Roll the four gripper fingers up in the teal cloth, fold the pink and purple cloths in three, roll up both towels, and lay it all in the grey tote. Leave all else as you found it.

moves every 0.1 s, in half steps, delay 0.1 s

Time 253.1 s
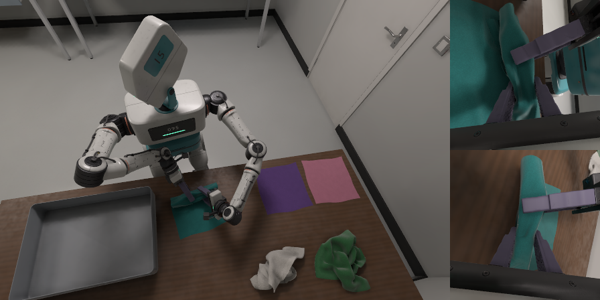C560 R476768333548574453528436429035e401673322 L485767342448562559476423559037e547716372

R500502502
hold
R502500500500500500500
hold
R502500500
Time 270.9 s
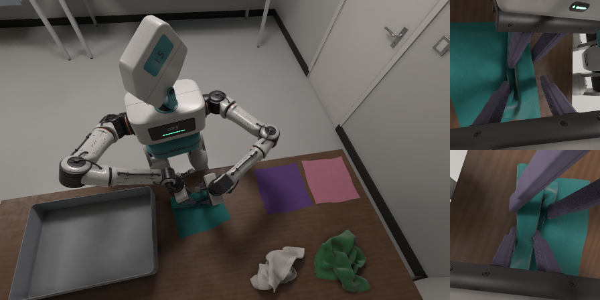C560 R476770332529596502536491407033e389674320 L487762336467593513465475590064e560700383

R497508503520500509490 L500500500482500491500
R497510503520498509490 L500500500482500491500
R498512501523500508500 L500500498483500494500
R495512503522500510500 L500500498483500494500
R495512503522500510500 L500500500483500494500
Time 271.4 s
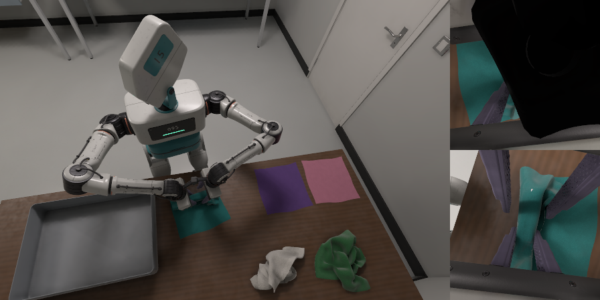C560 R477769332523595519536510407033e390681317 L487762336474596496463494593064e563698387

R495512503522500510500 L500498500481500493500e505482512
R495514503522500512500 L500498498482500491500
R495514505520500511500 L502498499484500492500
R495514505520500511500e520524495 L502498500485500494500
R494512507522498510500e522524495 L500496500483500494500
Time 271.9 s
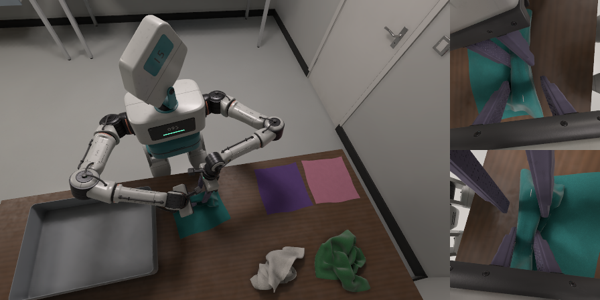C560 R477768331517592535535527410033e393687316 L488762336481596479463513592064e564694389

R494510507524498510500 L500498500480502491497
R494508507530500514500 L500502498474500489500
R495506505535500517500 L503506495470500488500
R495504503535498517500 L504510491468500486500
R497502503533498515500 L505516487468500486500
